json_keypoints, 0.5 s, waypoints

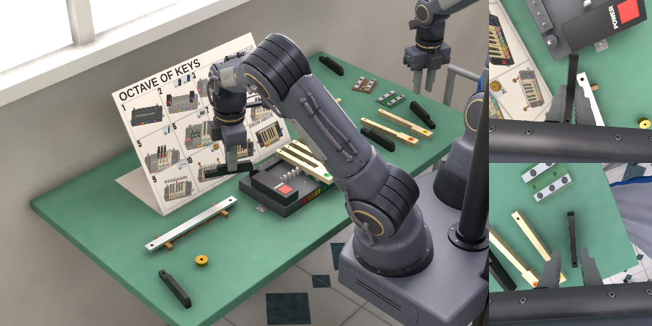R 364 -382 91, 0 -1 -100, -40 -91 1, 24. L 464 216 107, 1 0 -100, -88 48 -1, 11. Base. Camera -578 1160 1132, 59 -56 -59, -70 -72 -2
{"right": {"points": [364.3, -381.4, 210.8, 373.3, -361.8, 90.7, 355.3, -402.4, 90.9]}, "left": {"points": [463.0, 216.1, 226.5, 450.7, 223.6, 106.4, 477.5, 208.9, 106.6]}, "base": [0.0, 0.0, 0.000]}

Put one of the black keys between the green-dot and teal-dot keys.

{"right": {"points": [364.7, -380.6, 211.0, 373.7, -361.0, 90.9, 355.8, -401.6, 91.1]}, "left": {"points": [431.0, 128.5, 248.4, 426.7, 137.3, 128.4, 436.1, 119.6, 128.4]}, "base": [0.0, 0.1, 0.000]}
